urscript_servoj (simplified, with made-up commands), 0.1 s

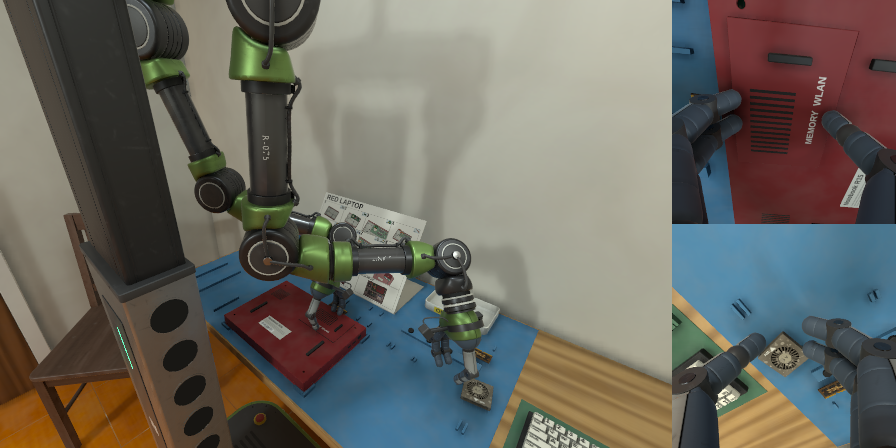R joints 42 -12 100 -40 -81 -98, 269 -486 105, 0 0 -100, 50 87 0, 30, tips 0 -24 145, 12 23 146, -12 23 147. L joints -57 11 66 32 -99 56, 251 -141 53, 2 1 -100, -100 -1 -2, 67, tips 0 41 145, 12 -43 147, -12 -43 147. Torso joints 814. Base. Camera -245 -626 652, 68 61 -41, 67 -74 0
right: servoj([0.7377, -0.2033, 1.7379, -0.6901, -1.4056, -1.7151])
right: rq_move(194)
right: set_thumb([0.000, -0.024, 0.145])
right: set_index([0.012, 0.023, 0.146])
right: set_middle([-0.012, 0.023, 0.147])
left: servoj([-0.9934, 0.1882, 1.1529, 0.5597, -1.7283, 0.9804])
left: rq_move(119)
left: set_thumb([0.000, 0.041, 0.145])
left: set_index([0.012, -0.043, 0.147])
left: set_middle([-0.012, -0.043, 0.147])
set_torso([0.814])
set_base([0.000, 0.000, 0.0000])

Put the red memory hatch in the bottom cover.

right: rq_move(195)
right: set_middle([-0.012, 0.023, 0.146])
left: rq_move(110)
left: set_thumb([0.000, 0.046, 0.145])
left: set_index([0.012, -0.045, 0.147])
left: set_middle([-0.012, -0.045, 0.147])
set_base([0.000, 0.000, -0.0001])
